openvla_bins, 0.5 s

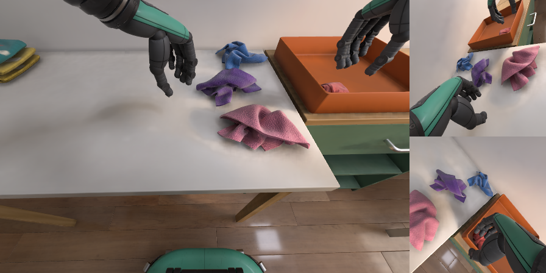R 301 -142 287, 7 77 63, -27 -60 76, 36, tips 15 21 125, 21 72 126, 4 73 125, -13 73 122, -28 75 109. L -54 -107 295, 1 60 80, -61 63 -47, 36, tips 15 -21 124, 21 -72 126, 4 -72 125, -13 -73 122, -28 -75 109. Base. Head 0 32. Camera 1087, 0 -59 -80

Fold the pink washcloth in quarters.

91 178 116 142 106 104 96 128 128 128 128 128 128 128 128 128 128 128 128 128 128 128 183 137 142 129 132 135 95 128 128 128 128 128 128 128 128 128 128 128 128 128 128 128 128 128 128 128 128
